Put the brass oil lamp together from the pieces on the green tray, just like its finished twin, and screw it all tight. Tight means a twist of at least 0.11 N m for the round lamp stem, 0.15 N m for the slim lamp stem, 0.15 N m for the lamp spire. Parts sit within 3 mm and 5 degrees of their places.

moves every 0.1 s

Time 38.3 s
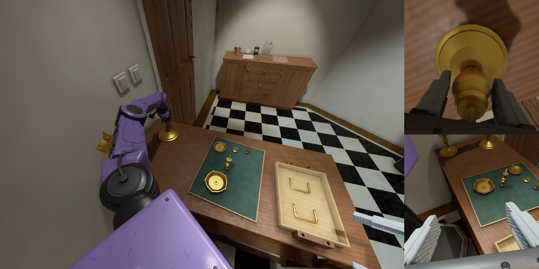C545 R582590261435555552558491581094e605559149 L438660427500600500433500575058e435578347 E548546

hold
hold
L499500499500500500460
L499500499500500500460
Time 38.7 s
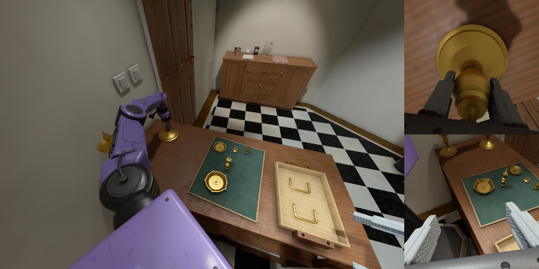C545 R582590261435555552558491581094e605559149 L438660427500600500433500575047e435578347 E548546

L499500500500500500490
L499500500500500500490
L500500500500513500490
L500500500500535500500
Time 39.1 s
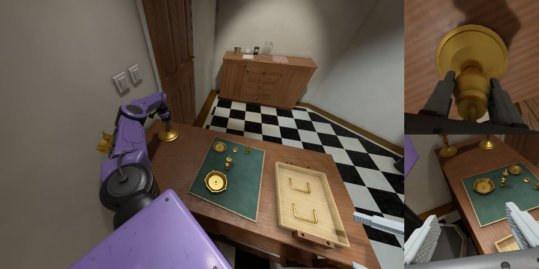C545 R582590261435555552558491581094e605559149 L438660427500600500441500581047e435578347 E548546

L500500500500554500500
L499500500500563500500
L499500500500565500500
L499500500500565500500
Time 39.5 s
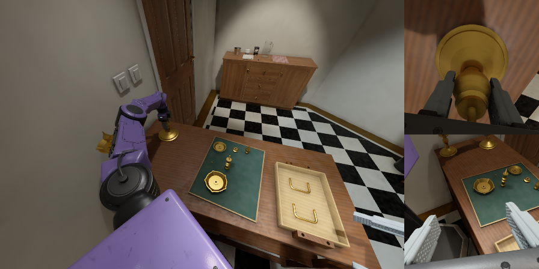C545 R582590261435555552558491581094e605559149 L438660427500600500516500599047e435578347 E548546

L499500500500565500500
L499500500500565500500
L499500500500565500500
L499500500500565500500
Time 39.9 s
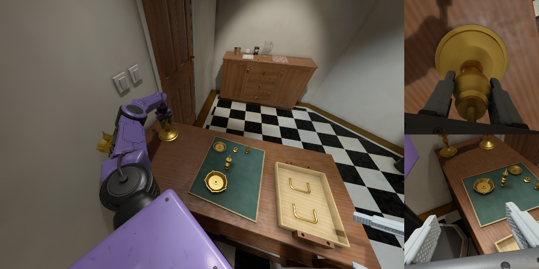C545 R582590261435555552558491581094e605559149 L438660427500600500577500563047e435578347 E548546

L499500501500566500500
L500500501500566500500
L500500501500565500500
L500500501500565500500
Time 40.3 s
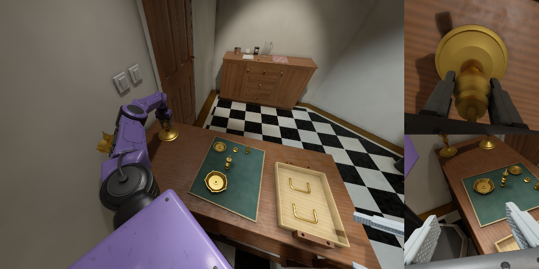C545 R582590261435555552558491581094e605559150 L438660427500600500597500475047e436578348 E548546

L500500501500565500500
L500500501500566500500
L500500500500566500500
L500500500500566500500
